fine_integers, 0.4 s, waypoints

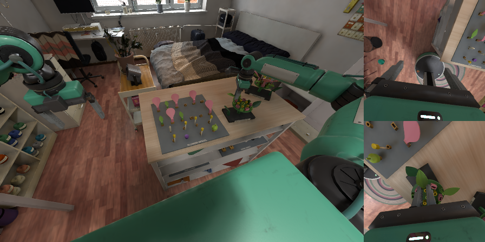R 560 -540 991, 0 0 -100, 86 -52 0, 10. L 502 192 1143, 0 0 -100, 0 -100 0, 110. Base. Camera 136 -20 1448, 60 -24 -76, -36 -93 1
56041,-54014,99093,27363,15422,-19,1044,50184,19168,114297,-31416,-7,30,11000,0,0,0

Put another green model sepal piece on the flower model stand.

55375,-55123,98105,27032,16034,-37,737,50233,19194,114267,-31428,-7,38,11000,-6,1,-3
